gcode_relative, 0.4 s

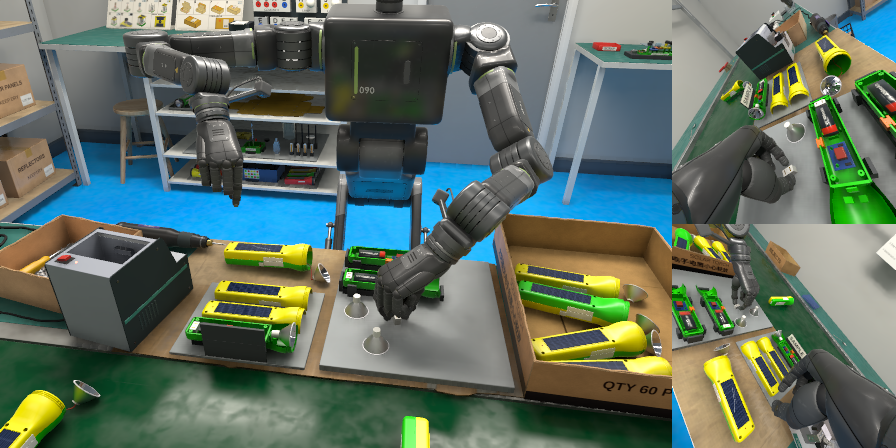R 461 -267 914, 0 1 -100, 90 43 0, 5, tips 15 33 125, 16 61 126, 7 44 74, -10 40 66, -21 39 60. L 600 43 781, 0 0 -100, -26 97 0, 3, tips 15 -35 124, 15 -64 125, 6 -43 74, -10 -40 66, -21 -39 60. Camera 1252 2 1322, -86 -9 -50, -10 99 1

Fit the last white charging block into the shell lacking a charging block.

T1 G91 G1 X0.0 Y0.0 Z0.0 A0.0 B0.0 C0.0 S4.3
T2 G91 G1 X0.0 Y0.0 Z0.0 A0.0 B0.0 C0.0 S0.0
T2 M100 (thumb) 0.1 -4.7 0.1
T2 M100 (index) -0.9 -4.3 0.1
